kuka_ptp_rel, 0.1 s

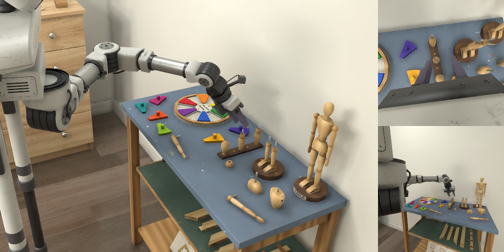R joints -64 93 89 102 108 63 -62, 860 114 135, 56 -3 -83, 28 -94 22, 46. Torso joints 633. Base. Camera 360 -1217 993, 20 82 -53, 98 -21 4

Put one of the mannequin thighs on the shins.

PTP_REL {A1 -0.72, A2 0.09, A3 1.04, A4 1.32, A5 2.27, A6 -1.20, A7 1.82}
